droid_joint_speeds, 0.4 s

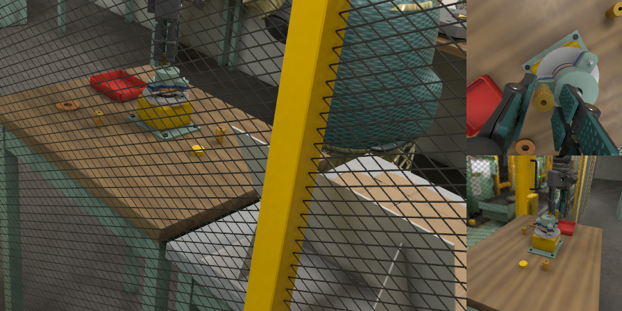R joints 143 40 50 110 -54 -79 -74, 656 -182 178, 1 0 -100, 81 59 1, 31. Torso joints 432. Camera 1785 897 726, -71 -53 -46, -64 76 12

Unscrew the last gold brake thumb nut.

[0.27, -0.22, -0.40, 0.00, 0.26, 0.24, 1.91, 0.73, -0.001]
